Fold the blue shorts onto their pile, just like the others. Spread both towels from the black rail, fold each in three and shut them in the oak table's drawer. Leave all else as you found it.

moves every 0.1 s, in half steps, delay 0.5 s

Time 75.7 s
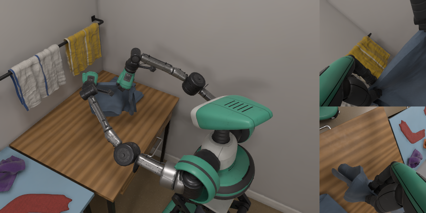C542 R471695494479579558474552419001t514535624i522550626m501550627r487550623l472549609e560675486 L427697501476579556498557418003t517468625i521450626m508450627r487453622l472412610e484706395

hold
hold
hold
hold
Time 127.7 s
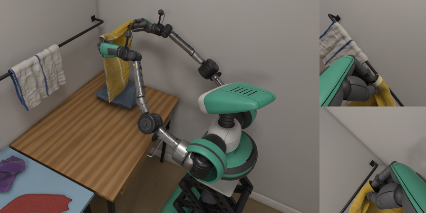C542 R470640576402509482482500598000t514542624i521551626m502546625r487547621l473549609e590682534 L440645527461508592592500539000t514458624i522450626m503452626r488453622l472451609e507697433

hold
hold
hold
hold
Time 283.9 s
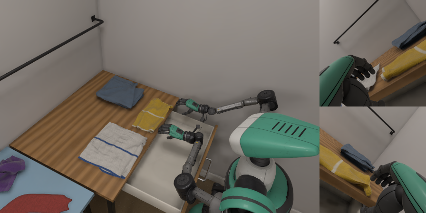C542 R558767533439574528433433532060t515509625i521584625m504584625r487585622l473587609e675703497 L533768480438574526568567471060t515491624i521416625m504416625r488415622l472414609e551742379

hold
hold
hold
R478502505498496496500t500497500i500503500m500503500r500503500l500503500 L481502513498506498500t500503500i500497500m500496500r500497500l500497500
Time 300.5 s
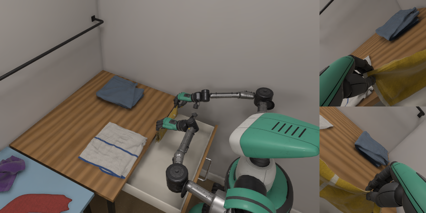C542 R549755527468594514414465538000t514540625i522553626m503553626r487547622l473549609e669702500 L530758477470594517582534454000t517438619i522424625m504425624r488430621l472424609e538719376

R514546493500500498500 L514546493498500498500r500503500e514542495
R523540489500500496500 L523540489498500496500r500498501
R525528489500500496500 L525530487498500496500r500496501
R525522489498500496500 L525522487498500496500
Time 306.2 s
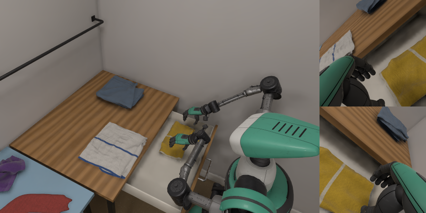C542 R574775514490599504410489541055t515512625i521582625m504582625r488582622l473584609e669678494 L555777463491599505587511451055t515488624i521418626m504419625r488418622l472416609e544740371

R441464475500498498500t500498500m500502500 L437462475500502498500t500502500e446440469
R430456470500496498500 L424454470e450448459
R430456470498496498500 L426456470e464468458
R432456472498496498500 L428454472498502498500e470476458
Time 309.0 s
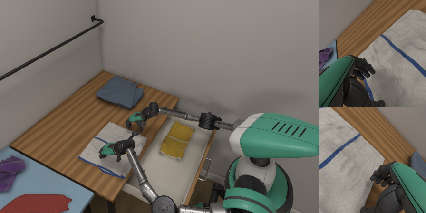C542 R482761478498600500405498532059t515510625i521584625m504584625r488585622l473587609e590733476 L459764429500600500585499448060t515490624i521416626m504416625r487415622l472413609e524721344

hold
L500502500
R500500502
hold
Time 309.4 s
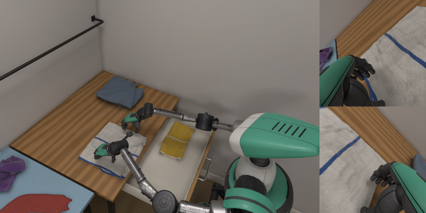C542 R477762478499600500406499533059t515510625i521584625m504584625r488585622l473587609e586731472 L454765429501600500585499448060t515490624i521416626m504416625r487415622l472413609e525720348

L500498500
hold
R502500498
R498512500 L498510502
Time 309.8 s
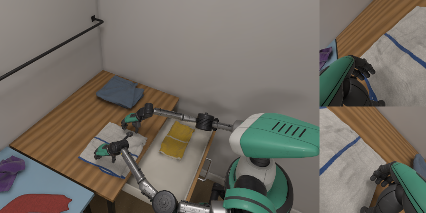C542 R477762478498600500406498533059t515510625i521584625m504584625r488585622l473587609e586731472 L454765429501600500585499448060t515490624i521416626m504416625r487415622l472413609e525720348

R494526502 L494526502
R490536503 L492536504
R490538503500500498500 L490536503498498502500
R494526502 L492526502
R498510500
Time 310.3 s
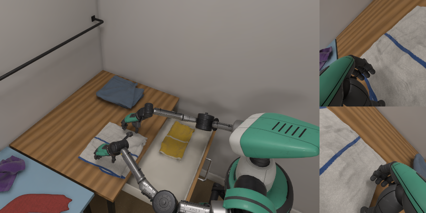C542 R477763478498600500406498533059t515510625i521584625m504584625r488585622l473587609e586731472 L454765429501600500585499448060t515490624i521416626m504416625r487415622l472413609e525720348

hold
hold
R500498500
hold
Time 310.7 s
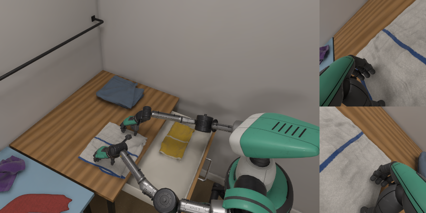C542 R475770479500600500406500533059t515510625i521584625m504584625r488585622l473587609e584732470 L452773430501600499586499448060t515490624i521416626m504416625r487415622l472413609e526722351

hold
R500502500 L502502500
R500506500 L502506500
R502508500 L500508500
R502506500 L500508500
R500506500 L500506500
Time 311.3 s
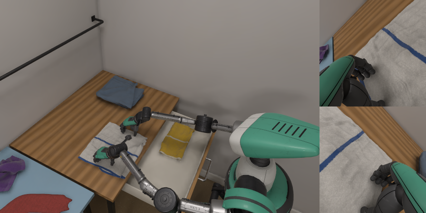C542 R475771479499600500406499533059t515510625i521584625m504584625r488585622l473587609e584732469 L452773430500600499586499449060t515490624i521416626m504416625r487415622l472413609e527723352

R500506500 L500506500
R500508500 L500506500
L500508500
R502510500 L500510500
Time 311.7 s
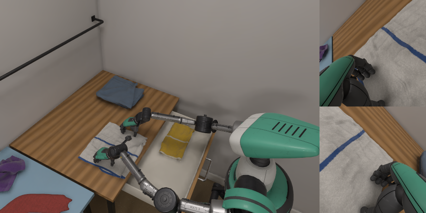C542 R475772479499600500406499533059t515510625i521584625m504584625r488585622l473587609e584732469 L452775430500600499586499449060t515490624i521416626m504416625r487415622l472413609e527723352

L500510500
Rm500501501
Rt501499500 Lm501500500
Lt501501500
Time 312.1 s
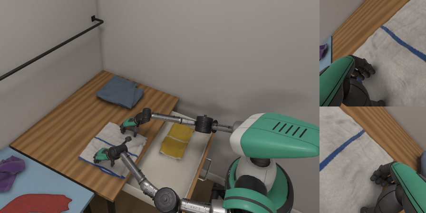C542 R475773479499600500406499533059t515509625i521584625m504584625r488585622l473587609e584732469 L452776430500600499586499449060t515490624i521416626m504416625r487415622l472413609e527724353

Ri501501501
R500510500500500498500t501504500i500496500m500496500r500496500l500496500 Lt501496500i500504499m500504500r500504500l500504500
Rt500505500i500495500m500495500r500495500l500495500 L500510500500500498500t500495500i500505500m500505500r500505500l500505500
Rm500495500r500495500l500495500 Li500505500r500505500l500505500
Rt500505500i500495500m500495500r500495500l500495500 L498510500498500498500t501495500i500505500m500505500r500505500l500505500
R500510502i500495500m500495500r500495500l500495500 Lt501495500i500505500m500505500r500505500l500505500
Rt501504500i500495500m500495500r500495500l500495500 Li500505500r500505500l500505500
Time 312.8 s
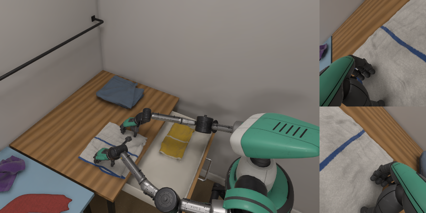C542 R475773479498600501406498533060t515510624i521584625m504584625r488585622l473587609e584732469 L452776430500600499586499449060t515490624i521415626m504416625r487415622l472413609e527724353

Rt501505500i500495500m500495500r500495500l499495500 L500510498500500498500t500496500i500505500m500504500r500505500l500505500
Ri500495500m500495500r500495500l499495500 Lt500496500i500505500m500504500r500505500l500505500
Rt500505500i500495500m500495500r500495500l500495500 Lt500495500m500504500r500505500l500505500
Rt500505500i500495500m500495500r500495500l500495500 Li500505500m500504500r500505500l500505500
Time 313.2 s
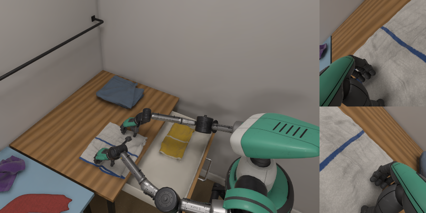C542 R475773479498600501406498533052t514512624i521580625m504579625r488579622l473580609e584732469 L452776430501600499586499448052t514487624i521420625m504421625r488421622l472420609e527724354

Rt500505500i500495500m500495500r500495500l500495500 Lt501495500m500504500r500505500l500505500
Rt500506500i500495500m500495500r500495500l500495500 Lt501495500i500505500m500504500r500506500l500505500
R500510502500500500500t500506500i500495500m500495500r500495500l500495500 Lt501495500i500505500m500504500r500506500l501505500
Rt501507500i500495500m500495500r500495500l500495500 Lt500495500m500504500r500506500l501505500
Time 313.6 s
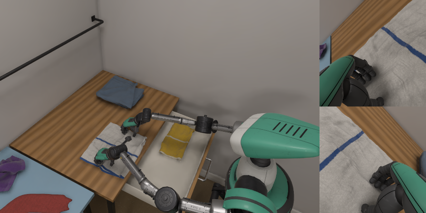C542 R475773479498600501406498533044t515515624i521576625m504573625r488572622l472574609e584732469 L452776430501600499586499448044t514484624i521424625m504426625r488428622l472426609e527724354

Rt501507500i500495500m500495500r500495500l500495500 Lt500494500i500505500m500504500r500506500l500505500
R498512502t501508500i500495500m500495500r500495500l500495500 Lt500494500i500505500m500504500r500506500l500505500
Rt501508500i500495500m500495500r500495500l500495500 Lt501494500i500505500m500504500r500506500l500505500
Rt501503499i500494500m500495500r500494500l500495500 Lt501493500i500505500m499504500r500506500l500505500
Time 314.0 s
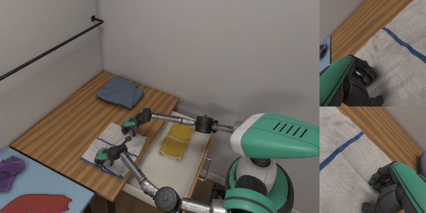C542 R475773479499600501406499533035t514519625i521570625m504566625r488566622l472567609e584732469 L452776430501600499586499448037t515481624i521428625m504431625r488435622l472433609e527724354

R498510502t501502499i500494500m500495500r500494500l500495500 L496512500t501493500i500505500m499504500r500506500l500505500
Ri500494500m500494500r500494500l500495500 Lt500492500i500505500m500504500r500506500l500505500
R498510502i500494500m500494500r500494500l500495500 Lt500497499i500505500m500505500r500505499l500505500
Ri500494500m500494500r500495500l500495500 Li500506500m500505500l500505500
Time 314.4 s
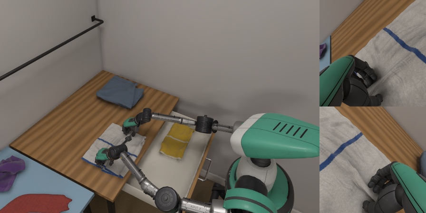C542 R475772479499600500406498533025t514522625i521564626m504560625r488559622l472561609e584732469 L452776430502600499586498448028t514477625i521433625m505436625r488442622l472439609e527724354

R500512502i500493499m500494499 L496510498i500506500m500505500
R500512502i500493498 Li500507500m500505500
Rt501515497i500494497m501497498 Li500507499m500505500
Rt503529492i499488495m501494497 Li500508499m500506500
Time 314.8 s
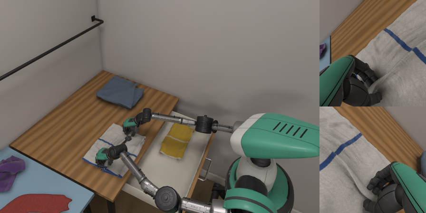C542 R475772479498600500406498533017t514524624i521557626m504554626r488552622l472554609e584732469 L452776430502600499586498448019t514474625i521438626m504441625r487450622l472446609e527723354

R500510502t505539485i498484492m501491495 L500510498t501497500i500505499m500501500
Rt504533486i498484492 L500510498t502482496i499508497m501503498
Rt504534485i498482491m501490495 Lt503469489i498515493m501506496
Lt504464484i498518491m501510495
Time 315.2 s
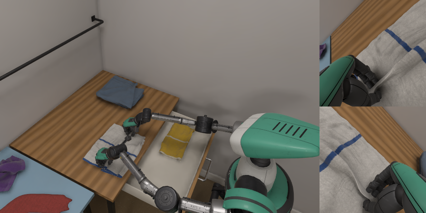C542 R475773479498600501406498533011t515523625i521550625m504548626r488547622l472549609e584733469 L452776430501600499586498448011t515472624i521444626m504447626r487453621l472451609e527723354

Rt504534485
Ri498481491
Lt504467485i497519491m500511495
Rt503535484
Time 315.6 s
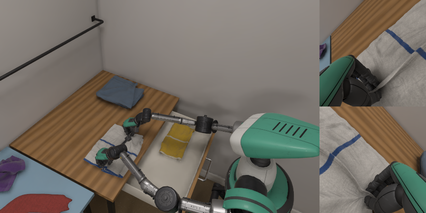C542 R475773479498600500406498533001t516532624i521548625m503547625r488547622l472549609e584733469 L452776430501600499586498448003t515469624i521451625m504451625r487453621l472451609e527724354

Ri498481490 Lt505466484i497520490m501512494
Li498521490m503512495
hold
Ri498481490 Lt505465484
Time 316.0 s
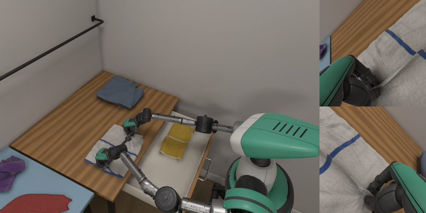C542 R475773479498600501406498533001t516532624i521548625m508548625r488547622l472549609e584733469 L452776430501600499586498448000t515465623i522451625m505450625r487453621l472451609e527724354

hold
Lt505464483
R500508502 L498508496
R500498502500500498500 L498498496
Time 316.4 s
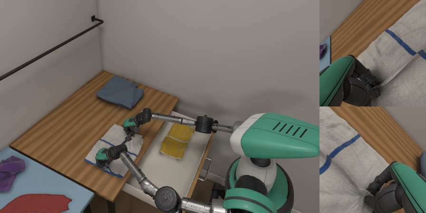C542 R475773479498600501406498533001t516532624i521547625m508548626r488547622l472549609e584733469 L452776430501600499586498448000t515466624i521451625m504451625r487453621l472451609e527723354

R500486502500502496500 L498486496500500500500
R498476502 L498476498
R500468502 L500466498502500502500
R504458500500500502500 L502454500502502504500
R504446500500500504500 L504446498502500506500
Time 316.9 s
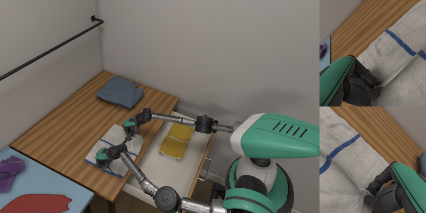C542 R475772479498600501406498533001t516532624i521548625m508548626r488547622l472549609e584733469 L452776430501600499586498448000t514466624i521451625m502452626r487453621l472451609e527723354

R504442500502500506500 L504442498504500506500
R502442498502500506500 L504442498504500506500
R502444498502500504500 L502442498
R506442498502500506500 L506442496502500504500
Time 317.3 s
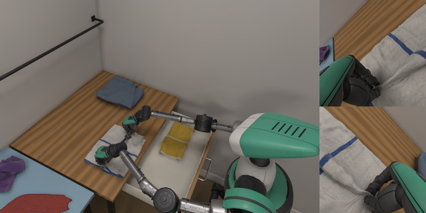C542 R475767479500600501406500534001t516532624i521548625m508548626r488547622l472549609e583730469 L452770430501600500585499448000t514466624i521452625m502452626r487453621l472451609e526722352

R512440495502500508500 L512440495504500508500
R516440491503500510500 L518440493507500510500e492486462
R518440491505500512500 L520438491507500510500
R519440489505498512500 L519438489507500510500
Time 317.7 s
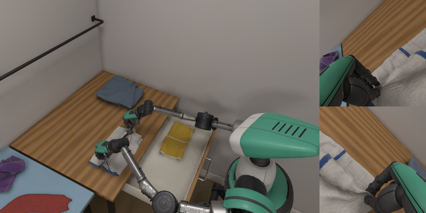C542 R475755479496600502406495534001t516532624i521548625m508548626r488547622l472549609e584729472 L452758430496600502585505448000t514466624i521452625m502452626r487453621l472451609e525720347

R518440491505498512500 L518438491507500510500
R516444491503500510500 L518446493507500510500
R510466495e507490512 L512468495
hold
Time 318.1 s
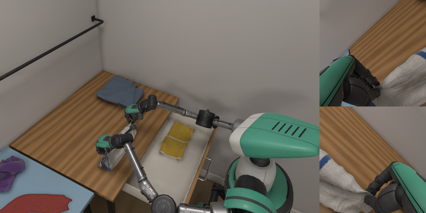C542 R478742478489599504407488534001t516532624i521548625m508548626r488547622l472549609e586727475 L455745429490599506585512448000t514466624i521452625m502452626r487453621l472451609e523716342

hold
R500502500500500500500
L500498500
hold
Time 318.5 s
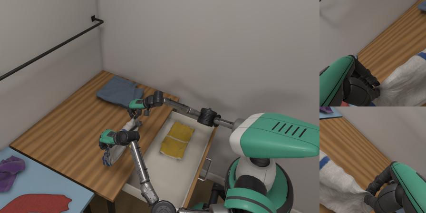C542 R482730476481598507408480533000t516532624i521548625m508548626r488547622l472549609e589727478 L458733427483598511584520449000t514466624i521452625m502451626r487453621l472451609e522714336

hold
hold
hold
hold
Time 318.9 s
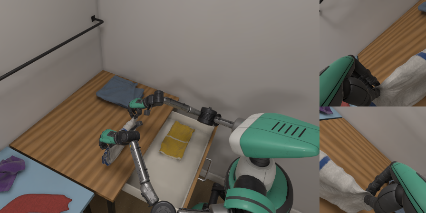C542 R481729476481598507408480533000t516532624i521548625m508548626r488547622l472549609e589726479 L458733427483598510584520449000t514466624i521452625m502451626r487453621l472451609e522714335

R500498500
hold
hold
hold
